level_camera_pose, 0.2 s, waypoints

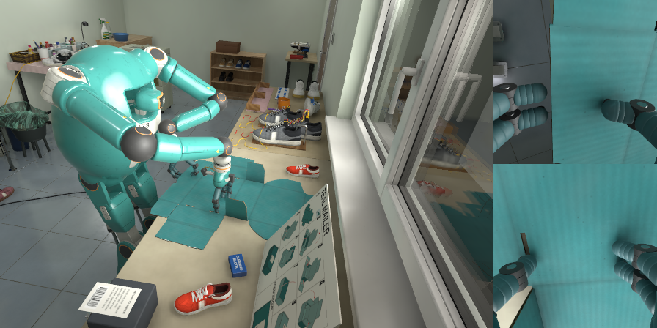R -50 697 922, 1 100 1, 31 -1 95, 73, tips 0 -45 145, 12 43 146, -12 46 147. L -216 724 1126, 33 94 -8, 90 -34 -27, 45, tips 0 31 128, 12 -31 131, -12 -31 131. Base. Camera 1476, 3 49 87, 100 -6 0
R487674481501600501531499595073t500500500i500500500m500500500 L446681531533594492590466473045t500500500i500500500m500500500 B500500500

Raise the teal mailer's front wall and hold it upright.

R487678480500600499531501595075t500501501i500512501m500495501 L448681531532594492590467473046t500501502
